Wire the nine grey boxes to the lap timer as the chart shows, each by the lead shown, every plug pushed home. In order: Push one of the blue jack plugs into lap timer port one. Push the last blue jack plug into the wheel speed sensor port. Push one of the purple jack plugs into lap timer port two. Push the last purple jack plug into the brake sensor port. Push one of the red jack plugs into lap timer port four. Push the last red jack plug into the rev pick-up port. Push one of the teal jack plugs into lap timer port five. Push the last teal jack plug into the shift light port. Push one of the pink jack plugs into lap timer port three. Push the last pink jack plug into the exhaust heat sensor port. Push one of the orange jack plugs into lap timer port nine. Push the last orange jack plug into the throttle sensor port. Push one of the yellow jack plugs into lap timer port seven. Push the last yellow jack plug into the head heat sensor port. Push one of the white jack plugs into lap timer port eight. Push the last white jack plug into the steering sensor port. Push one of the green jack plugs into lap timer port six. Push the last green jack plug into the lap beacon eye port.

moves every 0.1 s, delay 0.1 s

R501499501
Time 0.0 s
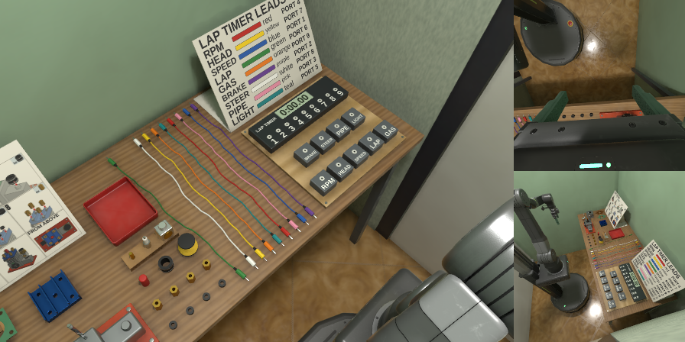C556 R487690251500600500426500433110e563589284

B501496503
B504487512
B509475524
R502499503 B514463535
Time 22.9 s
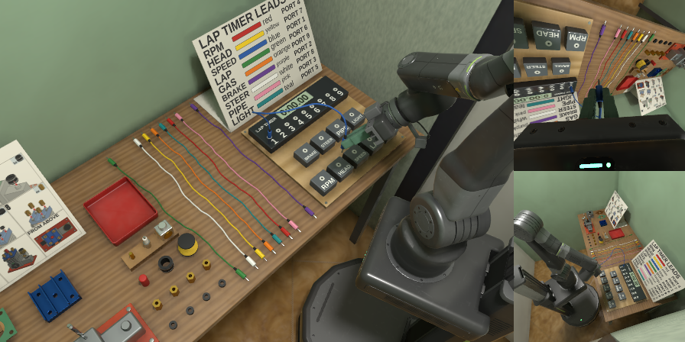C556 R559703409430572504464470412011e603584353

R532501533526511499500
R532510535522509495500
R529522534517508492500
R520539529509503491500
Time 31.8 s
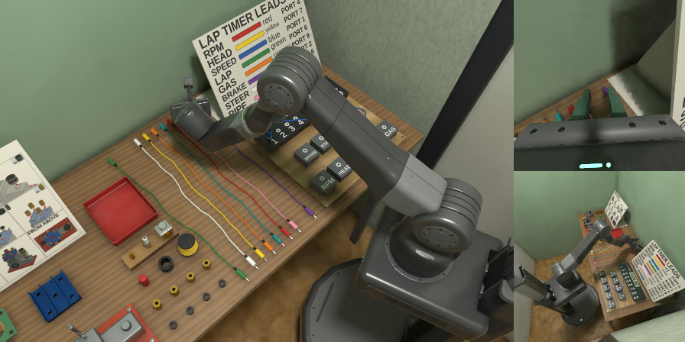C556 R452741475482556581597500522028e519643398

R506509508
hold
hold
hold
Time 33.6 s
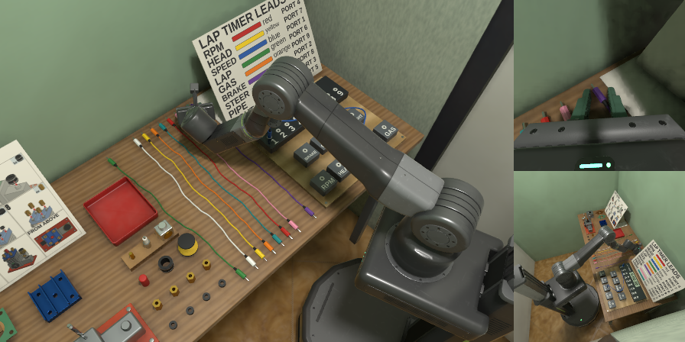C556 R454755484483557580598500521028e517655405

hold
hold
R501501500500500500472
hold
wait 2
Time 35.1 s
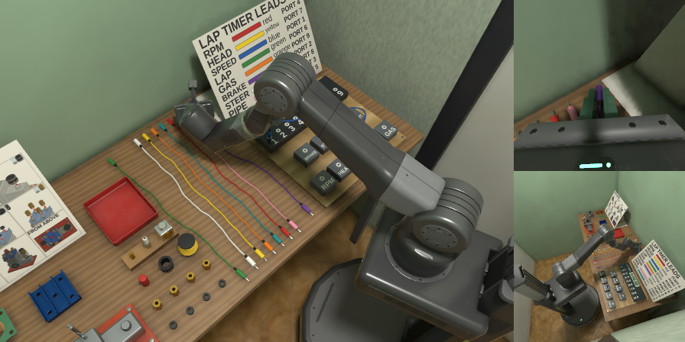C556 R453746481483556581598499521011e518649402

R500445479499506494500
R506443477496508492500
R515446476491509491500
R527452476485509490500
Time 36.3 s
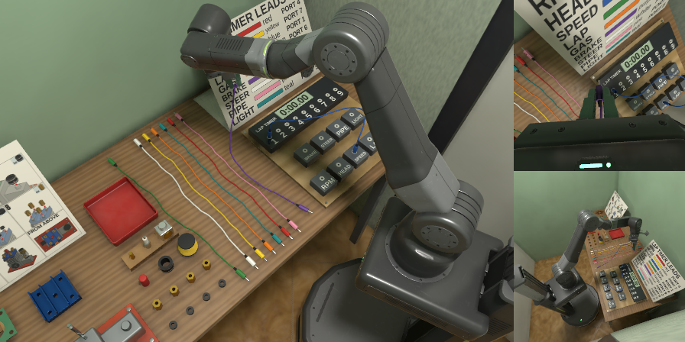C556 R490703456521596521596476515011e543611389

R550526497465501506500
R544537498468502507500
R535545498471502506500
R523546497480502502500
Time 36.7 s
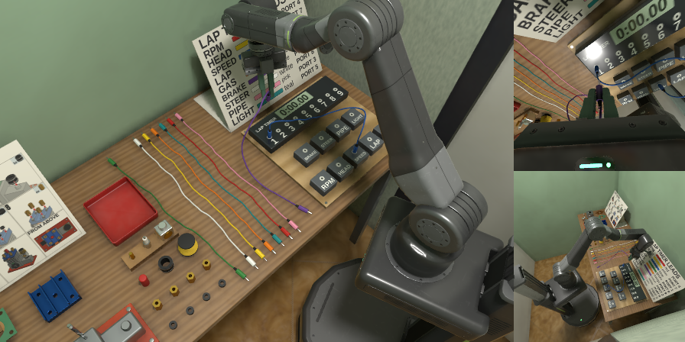C556 R514715454511592463597497523011e551616406

R512542496490501498500
R505532495495500496500
R503523496497500497500
R502512498
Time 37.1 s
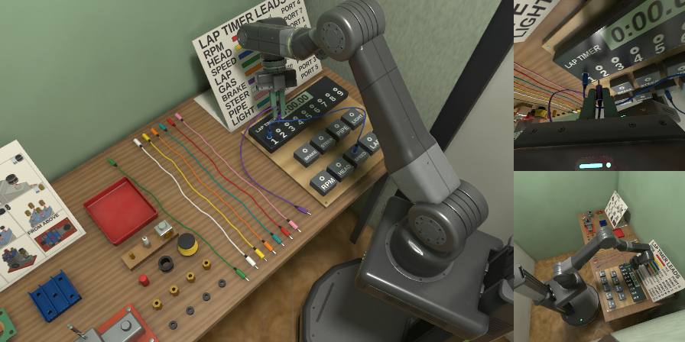C556 R521733453511582444598501521011e548629419

R501503499
hold
hold
hold
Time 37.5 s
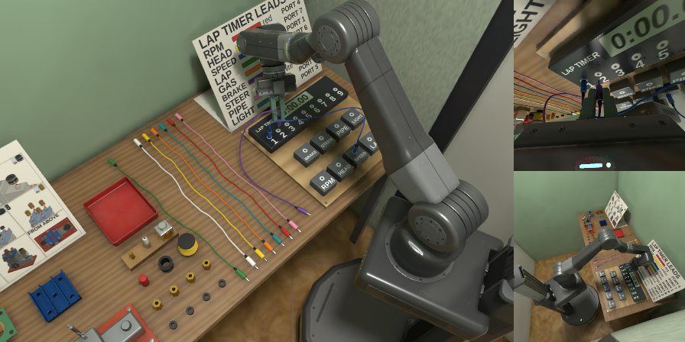C556 R521736453512582443598500521011e547631420

hold
R500499498
hold
hold
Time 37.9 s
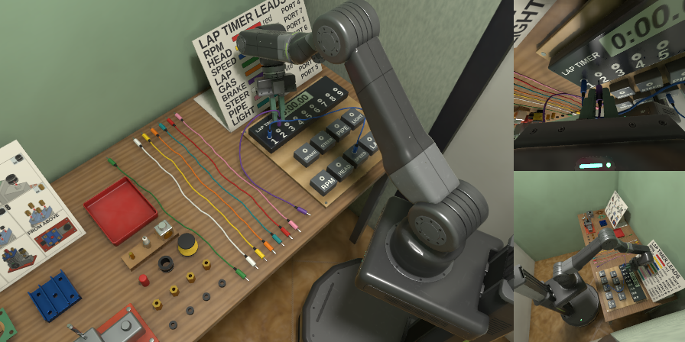C556 R521736453512582443598500521011e547631420

R500499499
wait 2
R501501499
R501504499
R500505499
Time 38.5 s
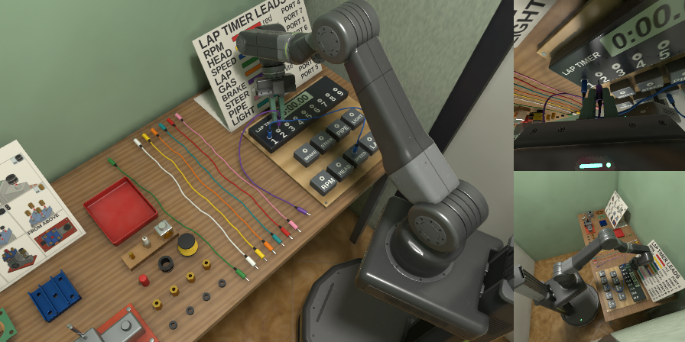C556 R521736453512582444598500521011e547631420

R500505499
R500505499
R501504499
R501504499
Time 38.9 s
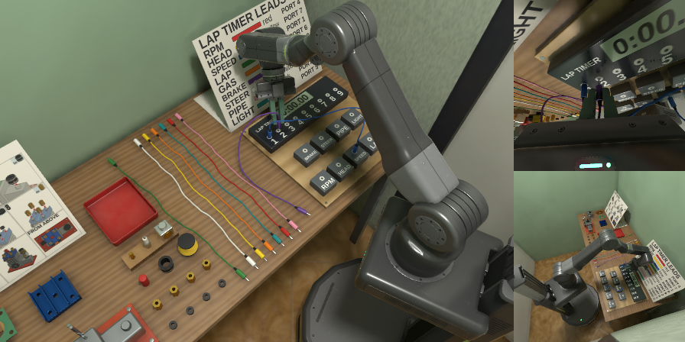C556 R521739453512582443598500521011e546633421

R501505499
R500505499
R500506499
R500506498
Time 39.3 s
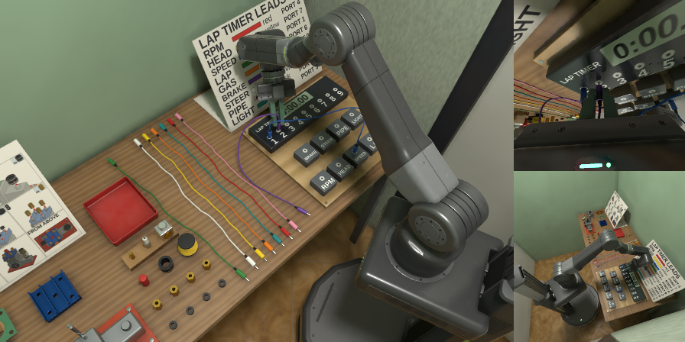C556 R521741453512581443598500521011e546634422

R500507498
R500508498
R500507499
hold
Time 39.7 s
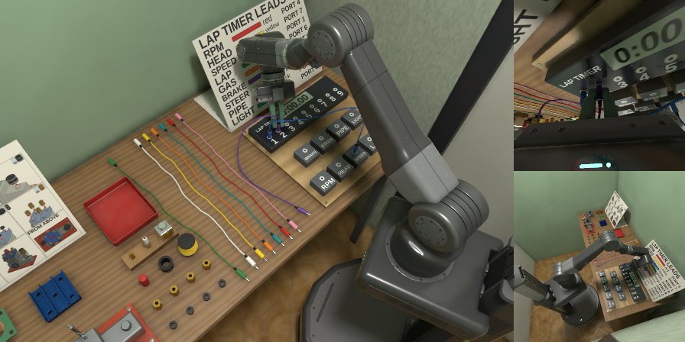C556 R521743453512581443598500521011e545635422

R500504499
R500502498
hold
R500501498
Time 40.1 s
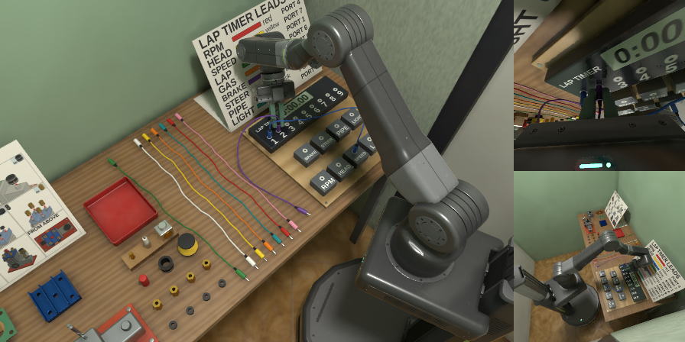C556 R521743453512581443598500521011e545635422

hold
hold
R501499499
R501499499500500500500
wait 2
R500499499500500500515
R500499499500500500509
hold
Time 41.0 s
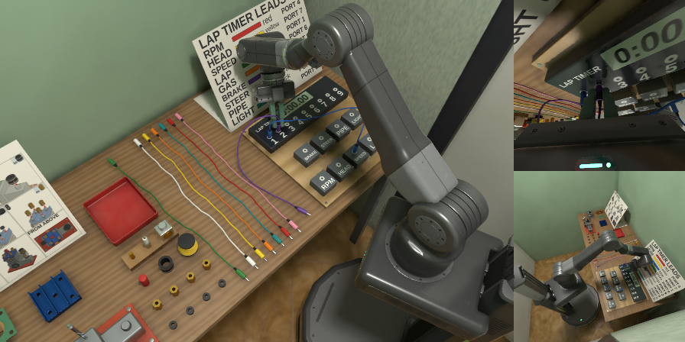C556 R521743453512581443598500521011e545635422

hold
hold
hold
hold
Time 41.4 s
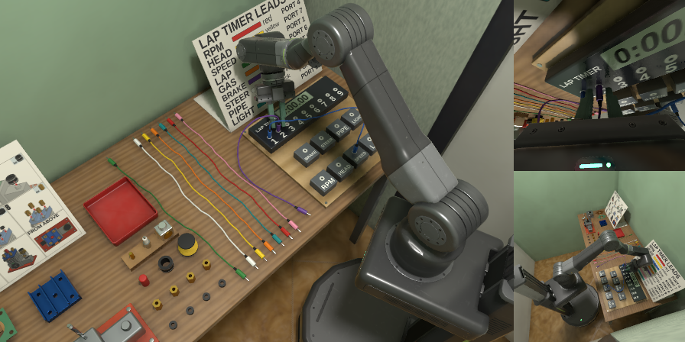C556 R521743453512581443598500521020e545635422

R500496502502500500500
R499491505505500501500
R498483508507500502500
R498476510508500502500
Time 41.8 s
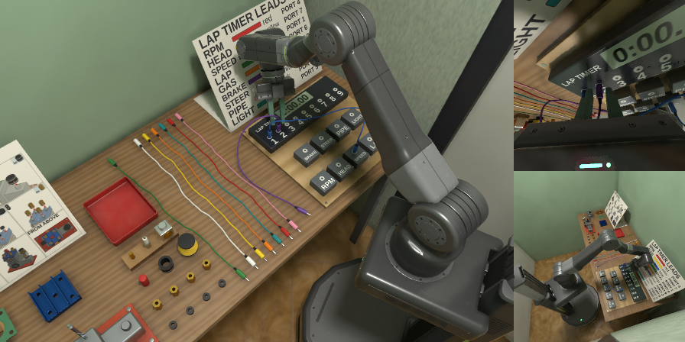C556 R520740455511584447598500521020e546633421

R498468508507500503500
R499460503506500504500
R500449501507502504500
R500441500509505504500
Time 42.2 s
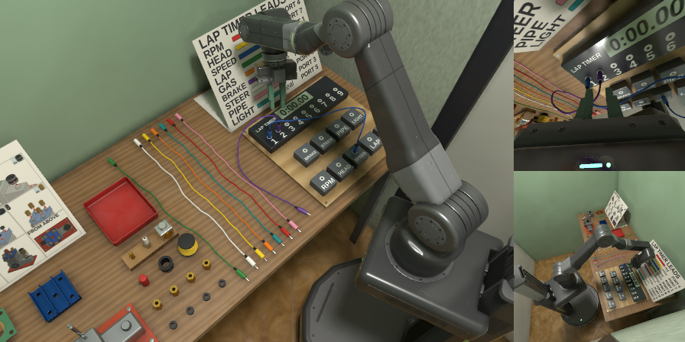C556 R519725458507590456598503521020e551623416

R500438499510513502500
R501438497510521499500
R503441489508527497500
R504446478507530496500
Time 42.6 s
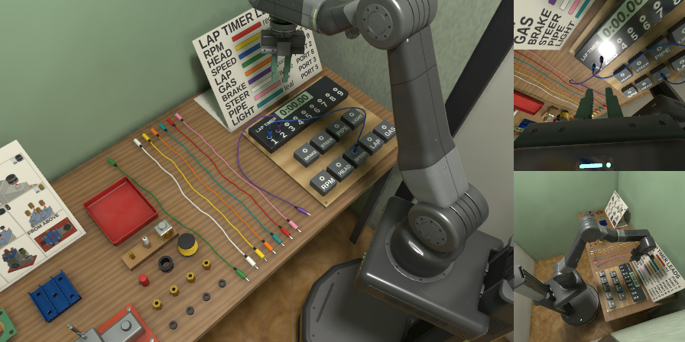C556 R520698458497595470600502497020e562606402

R506458466504530495500
R509470456501529493500
R510483452499529491500
R510493451498528490500
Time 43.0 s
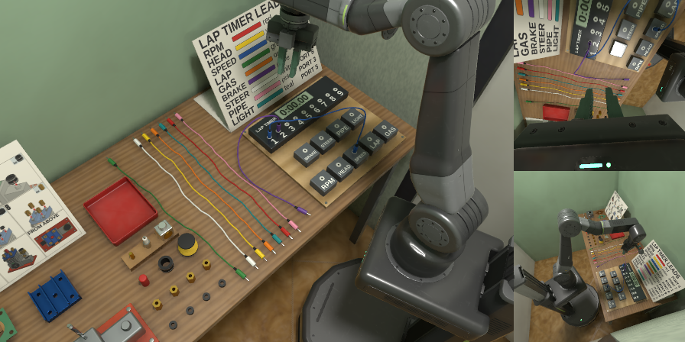C556 R523681442494597478588495453020e573594384

R510498451498528489500
R510500452498527489500
R510502452499526490500
R509504453500526489500
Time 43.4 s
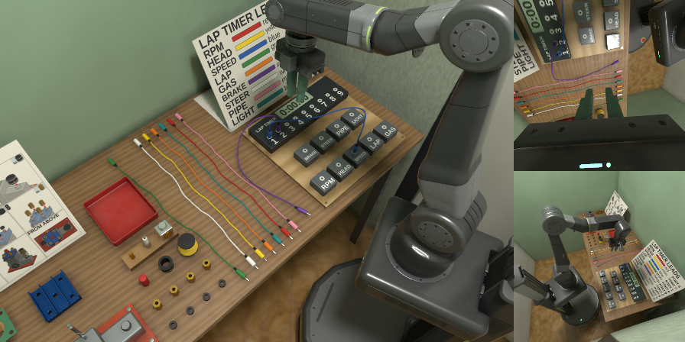C556 R527680423499597477563483424020e582588370

R509508453500525488500
R509514455500524486500
R509524459500524483500
R507534464500525480500
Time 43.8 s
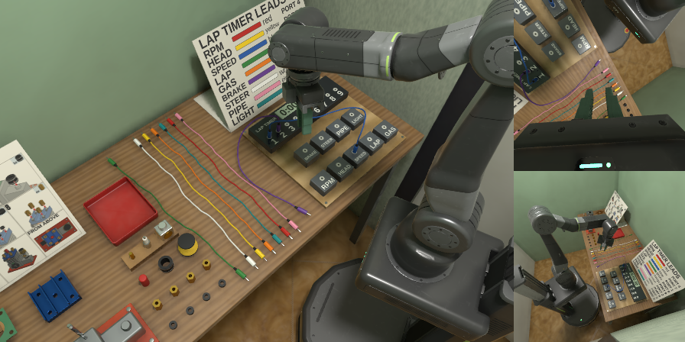C556 R531686400511597477520475405020e588586361

R505543474501525477500
R503549484503524476500
R502554492504524475500
R501556496504523475500
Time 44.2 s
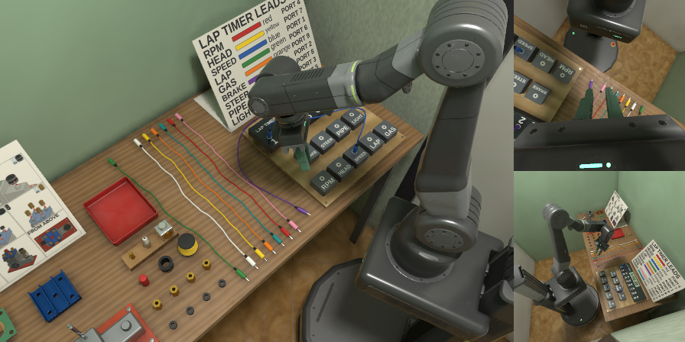C556 R533706390535590472475480405020e572590365

R500559499504518477500
R501559500502512480500
R501553499499506484500
R501545499497502489500
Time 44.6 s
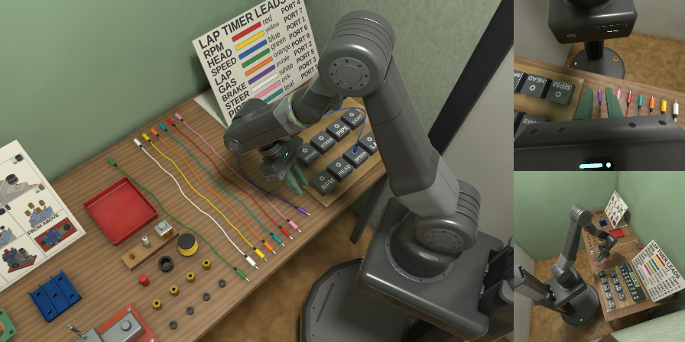C556 R533732389556575464449498414020e542607376

R501534499498500494500
R501523500498500496500
R501511500
R501503500
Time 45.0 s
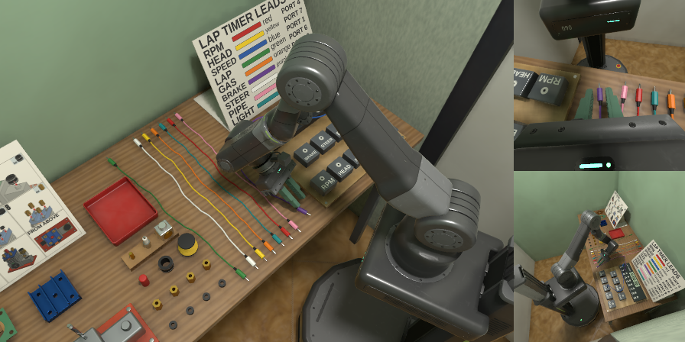C556 R533746389563567461448500415020e527623382

hold
hold
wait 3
R501500501
hold
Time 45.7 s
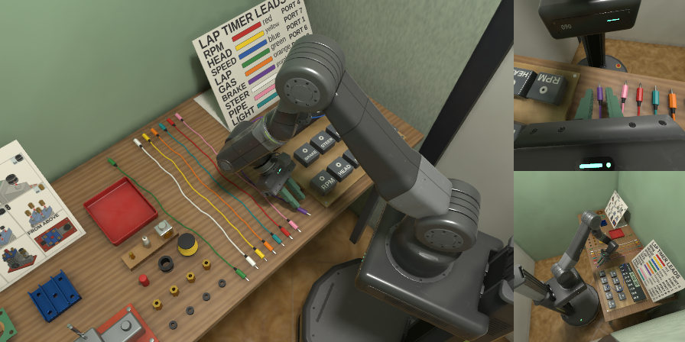C556 R534746389563568461448500415020e526623382

hold
hold
R503507498
R505515496500501500500
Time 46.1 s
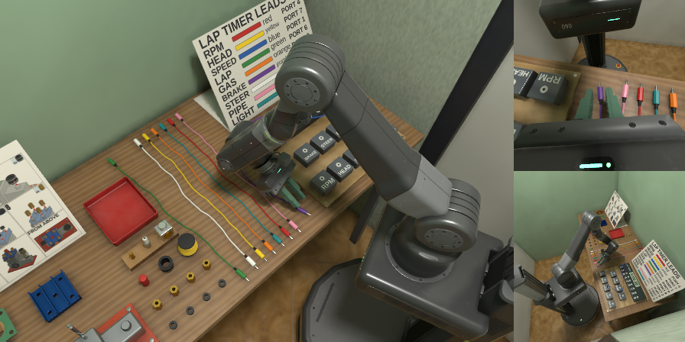C556 R534746390563568461448500415020e526623383

R505517496
R504515497
R504511498
R503507498
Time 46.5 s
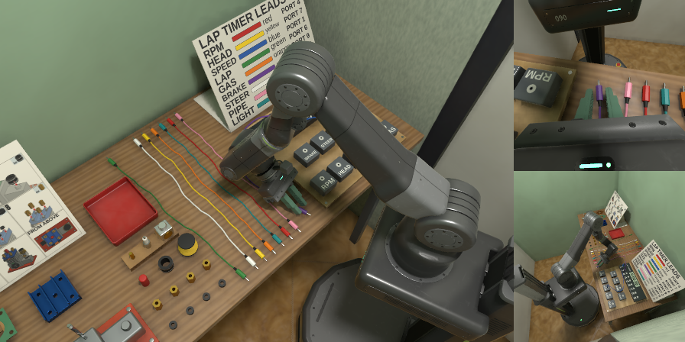C556 R535754388563567461447500415020e523628384

R502503499
hold
hold
R501500500500501500480
hold
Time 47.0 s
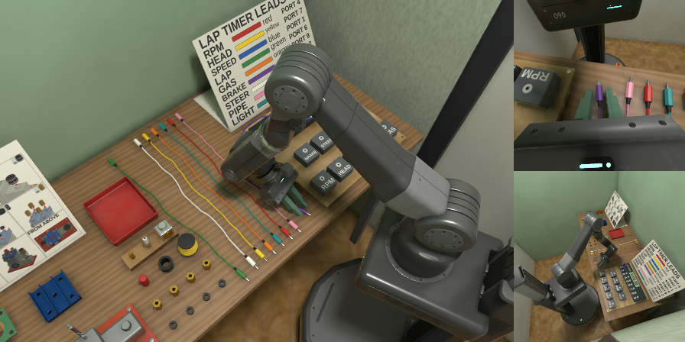C556 R536755388563567461447500415020e522629384

hold
hold
hold
hold
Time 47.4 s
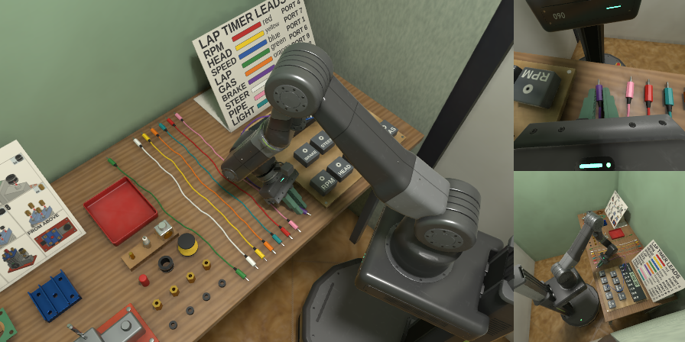C556 R536755388562567460446500416011e522629385

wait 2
R501490499501500502500
R501478499501500505500
R501466499500501511500
R501458500497502517500
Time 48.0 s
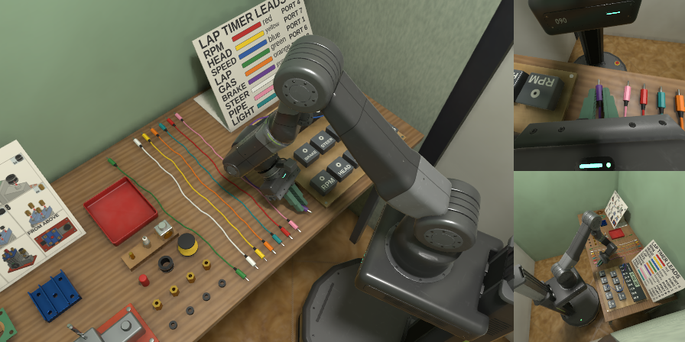C556 R536750388560570461447499415011e526624383

R501456501494504525500
R501458502492504531500
R502460504494504534500
R502463506497505534500
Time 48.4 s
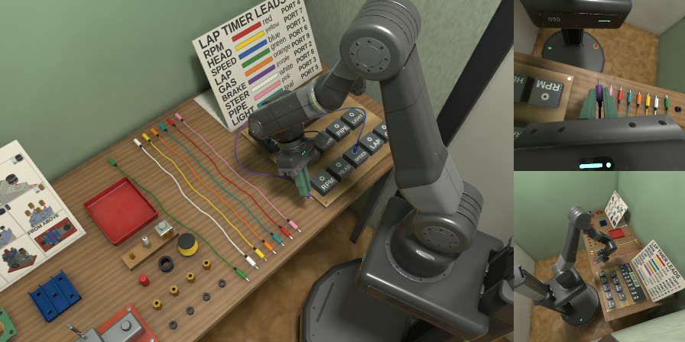C556 R536730389523584451449468420011e550603381

R502466509501505534500
R502468512505505534500
R503471516510505532500
R504474521514506531500
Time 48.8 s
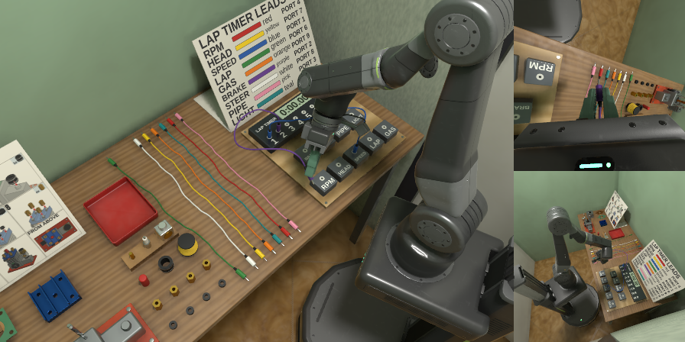C556 R537715393474585455466448421011e578590374

R505477525517507528500
R506481529520508525500
R506486531522508520500
R506490534524508516500
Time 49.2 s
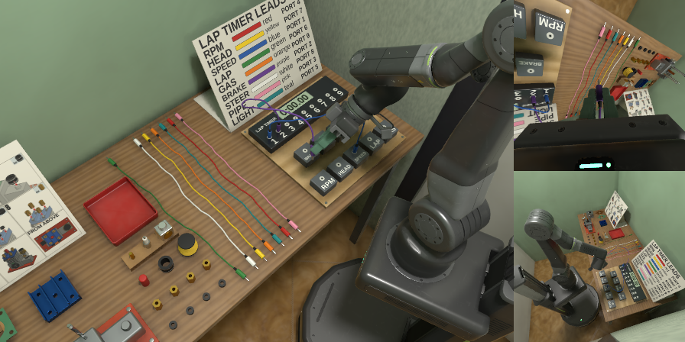C556 R539705406436575483477460411011e595585364

R506495536524507511500
R505502537522507507500
R504512536520506503500
R503524533517505498500
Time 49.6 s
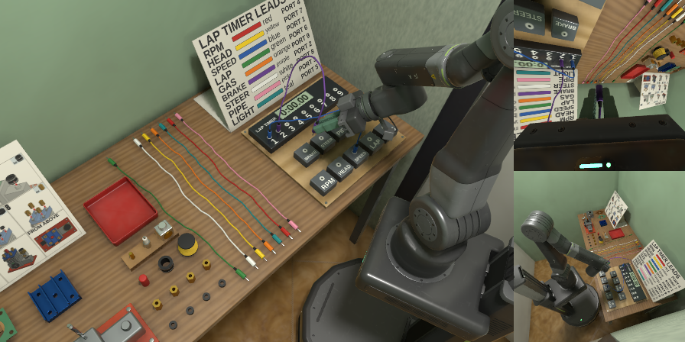C556 R542705422425564515471488405011e598585365

R500538526512502493500
R498548517507500491500
R496549510501499492500
R496544505496499495500
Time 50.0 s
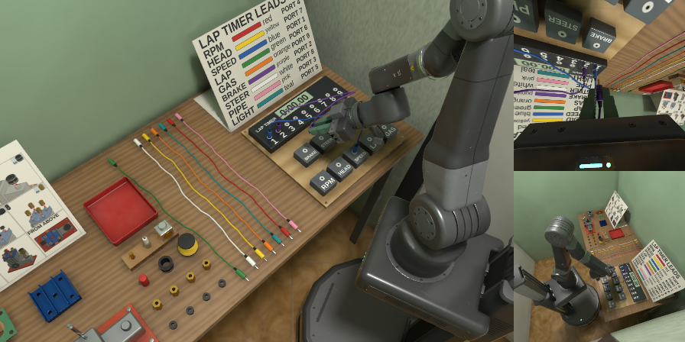C556 R542722432432568527468506405011e592591386

R497534502494499497500
R498523501495499498500
R499511499
R500503498
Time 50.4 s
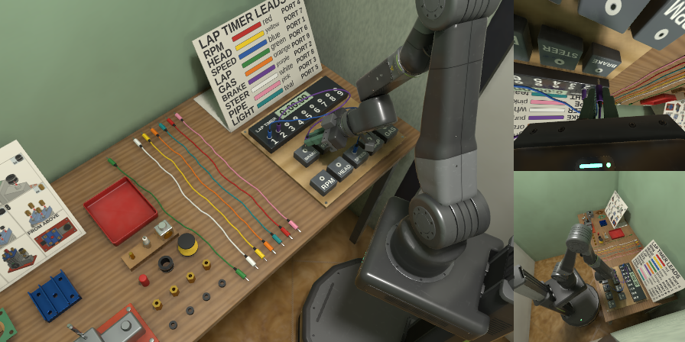C556 R540736434435573521470500405011e585600404

hold
hold
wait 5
R500501498
R500503498
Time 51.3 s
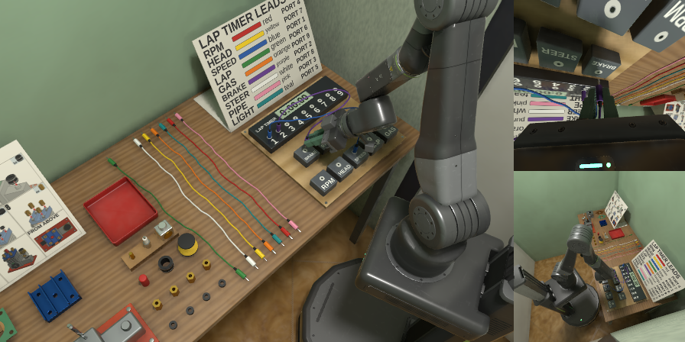C556 R540736434435573521470500405011e585600405

R500505499
R500505499
R500505499
R500505499
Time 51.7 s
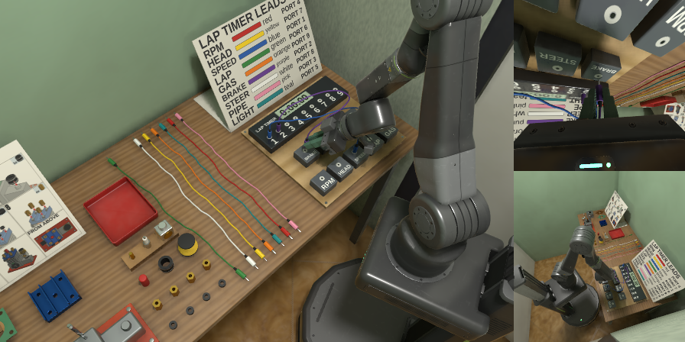C556 R540738434435573521470500405011e584602408

R501505499
R501505499
R500505499
R500505499
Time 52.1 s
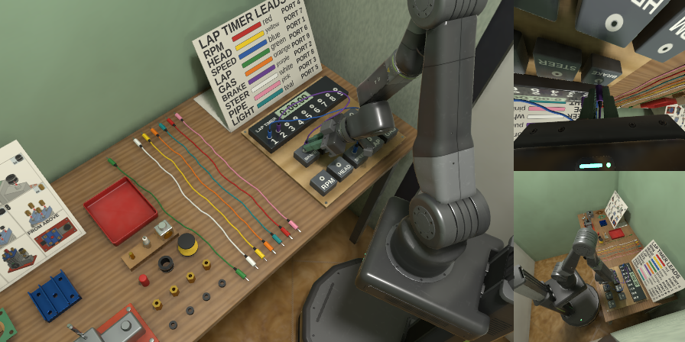C556 R540741433434573521470500405011e584604411

R500506499
R500506499
R500507499
R500508499
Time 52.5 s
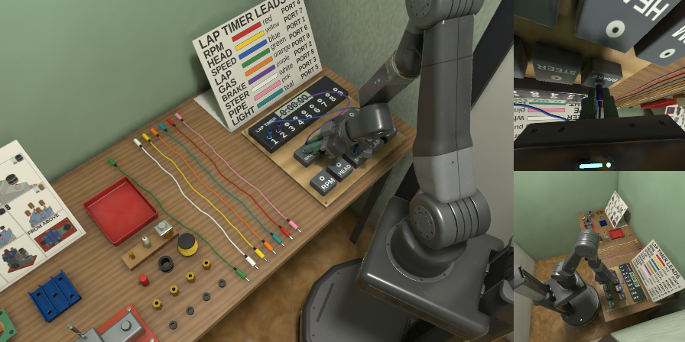C556 R540743433434572521470500405011e584606413

R500506499
hold
R500503499
R500502499
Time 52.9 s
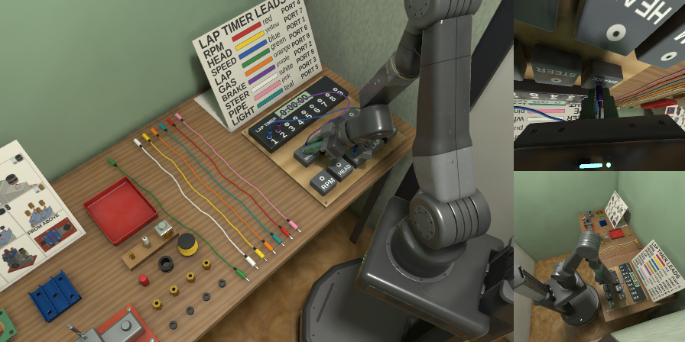C556 R540743433434572521470500405011e584607415

R500501499
hold
hold
R500500499500500500500
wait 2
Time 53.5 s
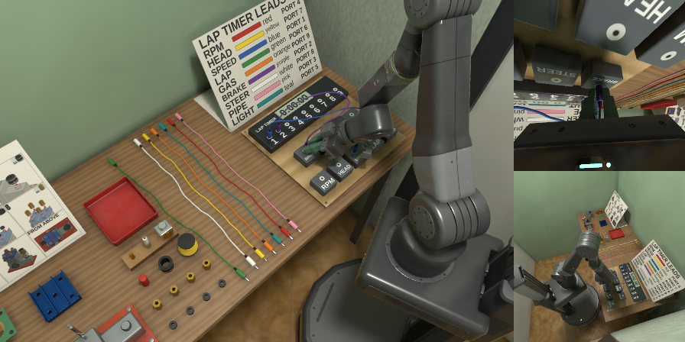C556 R540743433434572521470500405011e584607414

hold
R500500499500500500515
R500500499500500500509
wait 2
R500499499
hold
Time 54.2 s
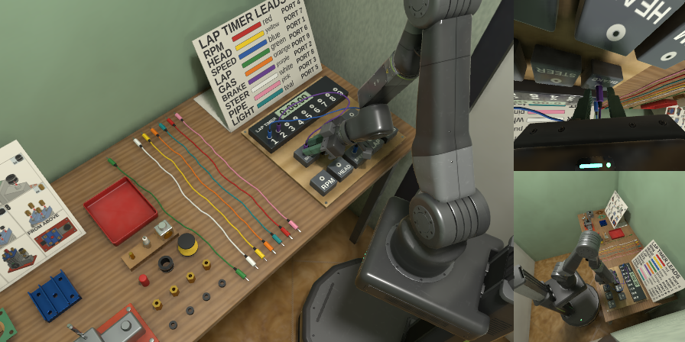C556 R540743433434572521470500405019e584607414

R501498498500500499500
R505495497499500497500
R509490496498500495500
R512483494498500493500
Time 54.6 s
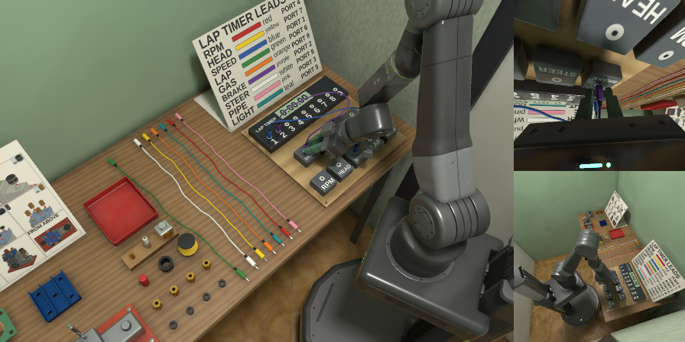C556 R541742433436574520470500405020e584605412

R513476494500500493500
R508467497504501498500
R504457499509500502500
R503447498514499503500
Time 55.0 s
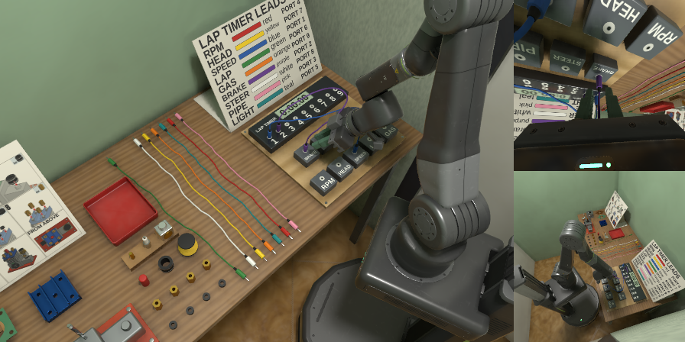C556 R546732432441578521469503405020e587595395

R502440497517495502500
R501438497520489499500
R497440498522483494500
R488443498523479491500
